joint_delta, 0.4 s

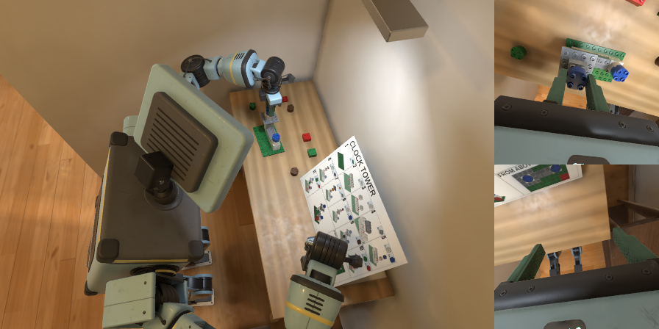R joints 135 43 -87 101 -75 101 -120, 500 -210 204, 0 0 -100, 0 -100 0, 110. L joints 116 70 -73 99 -88 105 -142, 483 432 142, -1 0 -100, 15 -99 0, 30. Torso joints 379. Base. Camera 315 -363 1116, 4 49 -87, 99 -13 -3

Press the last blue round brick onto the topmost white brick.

L492504498506497490501470 B500500500
